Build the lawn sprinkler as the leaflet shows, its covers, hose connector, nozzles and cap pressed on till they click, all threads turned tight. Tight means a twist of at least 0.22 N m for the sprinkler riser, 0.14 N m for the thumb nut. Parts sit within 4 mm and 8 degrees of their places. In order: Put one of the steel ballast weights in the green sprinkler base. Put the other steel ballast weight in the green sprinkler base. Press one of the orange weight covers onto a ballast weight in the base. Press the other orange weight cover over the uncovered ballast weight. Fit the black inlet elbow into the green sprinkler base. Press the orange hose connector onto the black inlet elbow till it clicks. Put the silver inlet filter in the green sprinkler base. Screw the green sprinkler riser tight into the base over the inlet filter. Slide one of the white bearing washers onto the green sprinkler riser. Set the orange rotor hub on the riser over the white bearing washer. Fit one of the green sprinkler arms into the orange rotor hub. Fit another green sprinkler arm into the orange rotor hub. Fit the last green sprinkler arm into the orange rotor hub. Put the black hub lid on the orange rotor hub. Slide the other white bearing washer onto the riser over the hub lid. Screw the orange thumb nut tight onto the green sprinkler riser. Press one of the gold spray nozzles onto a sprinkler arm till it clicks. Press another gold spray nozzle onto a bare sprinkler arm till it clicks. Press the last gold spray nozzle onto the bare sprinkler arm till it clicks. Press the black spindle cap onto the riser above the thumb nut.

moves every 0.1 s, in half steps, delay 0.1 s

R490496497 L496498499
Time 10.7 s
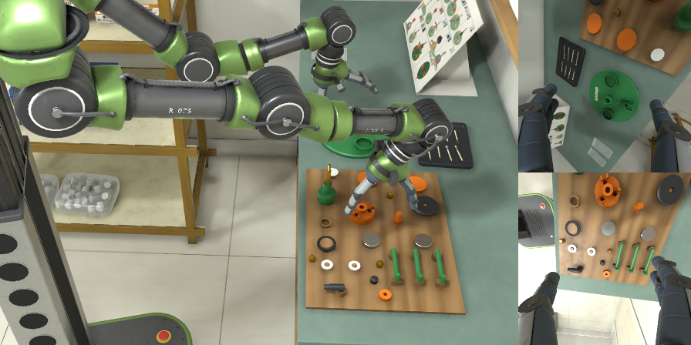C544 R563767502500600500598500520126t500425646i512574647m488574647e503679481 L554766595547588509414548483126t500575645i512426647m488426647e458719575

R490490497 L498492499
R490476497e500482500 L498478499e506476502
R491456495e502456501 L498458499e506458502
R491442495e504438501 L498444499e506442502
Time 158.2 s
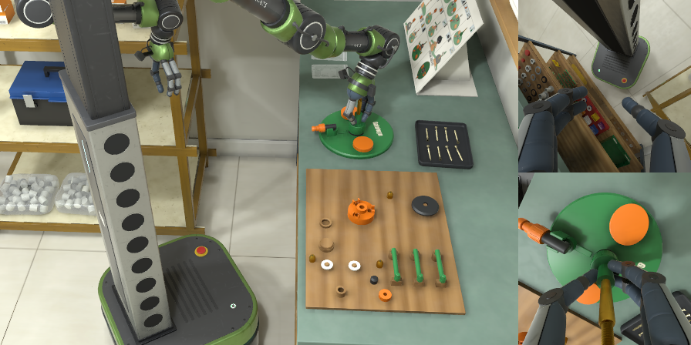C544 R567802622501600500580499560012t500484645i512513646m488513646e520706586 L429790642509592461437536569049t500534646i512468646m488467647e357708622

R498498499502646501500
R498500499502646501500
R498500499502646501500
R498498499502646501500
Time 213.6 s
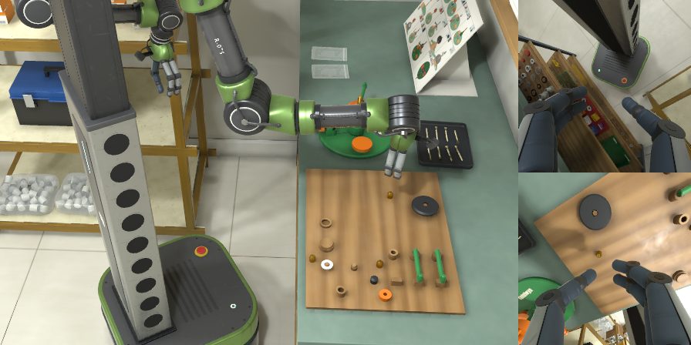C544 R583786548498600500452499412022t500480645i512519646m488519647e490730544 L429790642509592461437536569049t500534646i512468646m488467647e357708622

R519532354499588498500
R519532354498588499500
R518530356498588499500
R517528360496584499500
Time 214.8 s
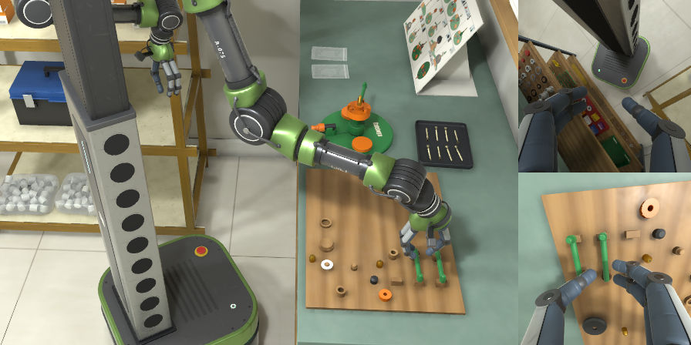C544 R590798495500600501400500505022t500480645i512519646m488519647e496727532 L429790642509592461437536569049t500534646i512468646m488467647e357708622

hold
hold
hold
R499498504
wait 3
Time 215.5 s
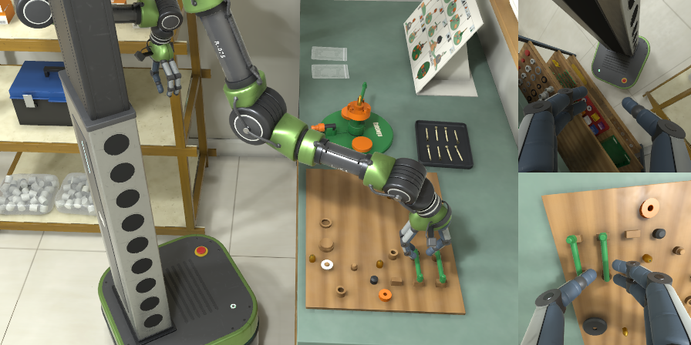C544 R590798495500600500400500505022t500480645i512519646m488519647e496727533 L429790642509592461437536569049t500534646i512468646m488467647e357708622

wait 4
R496510501498502499500
R494522498
R494534500
R496536499
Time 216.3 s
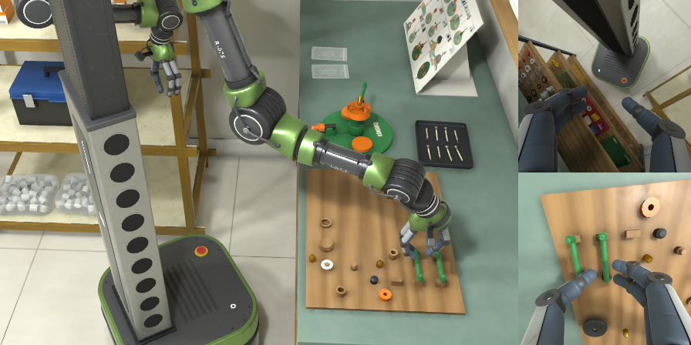C544 R589799495500600500400500506022t500480645i512519646m488519647e495727533 L429790642509592461437536569049t500534646i512468646m488467647e357708622

R498536499
R498532501
R499524502
R499518502
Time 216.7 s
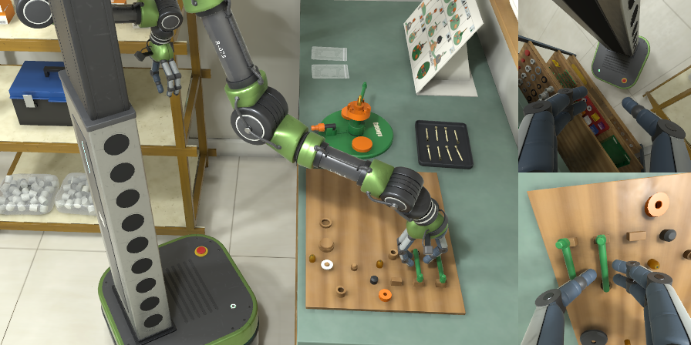C544 R589805495500600500400500506022t500480645i512519646m488519647e497727532 L429790642509592461437536569049t500534646i512468646m488467647e357708622

hold
hold
hold
Rt500504500i500496500m500495500
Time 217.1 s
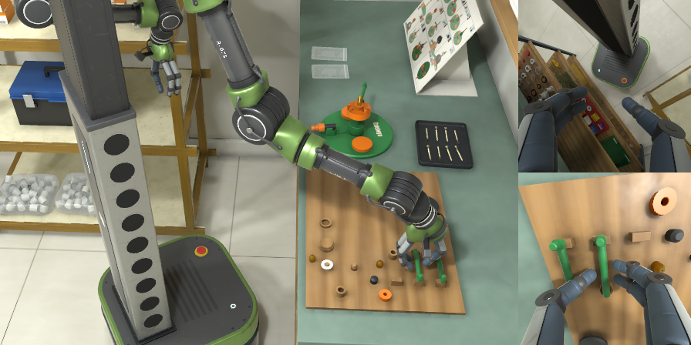C544 R589808495500600500400500506022t500480645i512519646m488519647e497727532 L429790642509592461437536569049t500534646i512468646m488467647e357708622

Rt500505500m500494500
Rt500505500i500496500m500494500
Rt500505500i500495500m500494500
Rt500505500m500494500
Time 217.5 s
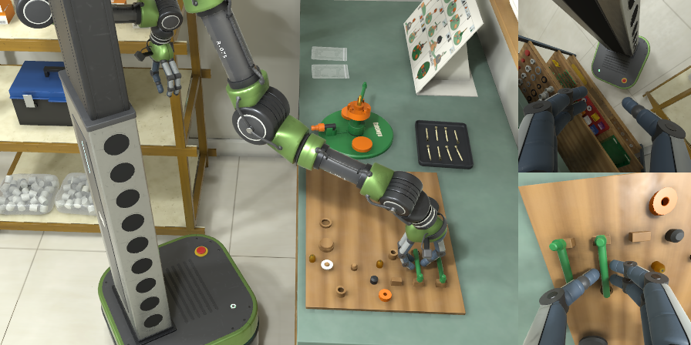C544 R589808495500600500400500506012t500485645i512515646m488513647e497727532 L429790642509592461437536569049t500534646i512468646m488467647e357708622

Rt500505500i500495500m500494499
Rt500499500i500495500m500499499
Rt500504498i500498499m500495498
Rt500511495i500494497m500491496
